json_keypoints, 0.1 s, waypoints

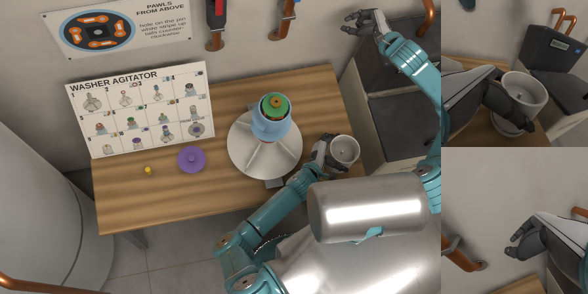R 569 -377 392, 67 47 -57, 58 -82 0, 7, tips 15 31 124, 15 62 126, 7 44 74. L 318 -266 76, -29 -80 -53, -94 34 0, 96, tips 14 13 123, 21 -104 125, 4 -96 125. Base. Camera 109 316 1541, 27 -17 -95, -52 -86 0
{"right": {"points": [488.4, -434.1, 460.2, 561.1, -366.4, 391.5, 576.6, -388.5, 391.5], "thumb": [15.3, 31.0, 124.4], "index": [15.2, 62.4, 125.5], "middle": [6.6, 43.7, 74.0]}, "left": {"points": [352.0, -169.7, 139.7, 263.0, -245.8, 76.2, 372.0, -285.3, 76.5], "thumb": [14.3, 13.3, 122.5], "index": [20.7, -103.7, 124.8], "middle": [3.9, -95.6, 125.5]}, "base": [0.0, 0.0, 0.000]}

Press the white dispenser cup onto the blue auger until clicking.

{"right": {"points": [489.2, -434.8, 459.8, 561.3, -366.7, 391.0, 577.0, -388.5, 391.1], "thumb": [15.4, 30.8, 124.4], "index": [16.0, 62.2, 125.6], "middle": [6.6, 43.7, 73.3]}, "left": {"points": [355.2, -158.8, 228.4, 271.1, -236.8, 165.6, 368.2, -272.8, 165.8], "thumb": [15.2, -13.0, 127.6], "index": [20.1, -89.5, 127.9], "middle": [4.3, -86.8, 124.7]}, "base": [0.1, -0.4, 0.000]}
